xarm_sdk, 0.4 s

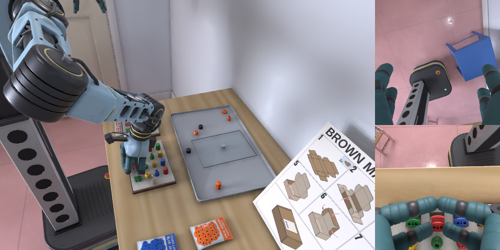R 181 -369 32, -34 6 -94, 16 99 0, 0, tips 19 -7 108, 19 7 108, -19 13 109, -19 -13 109. L 276 478 247, 0 0 -100, 92 -38 0, 112, tips 19 66 131, 19 -66 131, -19 -66 131, -19 66 131. Base. Camera 99 -921 660, 34 68 -65, 90 -45 1
right.set_servo_cartesian([180.9, -368.8, 31.8, 179.7, -20.2, 171.1])
right.set_gripper_position(0)
right.move_thumb(18.6, -6.9, 108.1)
right.move_index(18.6, 6.9, 108.1)
right.move_middle(-18.6, 13.4, 109.1)
right.move_ring(-18.6, -13.0, 109.3)
left.set_servo_cartesian([276.4, 477.9, 246.9, -179.8, -0.1, 67.7])
left.set_gripper_position(850)
left.move_thumb(18.5, 66.1, 131.0)
left.move_index(18.6, -66.1, 131.1)
left.move_middle(-18.6, -66.1, 131.1)
left.move_ring(-18.6, 66.1, 131.0)
base.move(0.0, 0.0, 0.0)

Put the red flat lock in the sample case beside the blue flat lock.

right.set_servo_cartesian([181.2, -369.2, 28.3, 179.8, -20.1, 171.2])
right.move_thumb(18.6, -6.3, 107.6)
right.move_index(18.6, 6.0, 107.4)
right.move_middle(-18.6, 10.5, 107.1)
right.move_ring(-18.6, -9.4, 107.2)
base.move(-0.2, -0.1, 0.0)
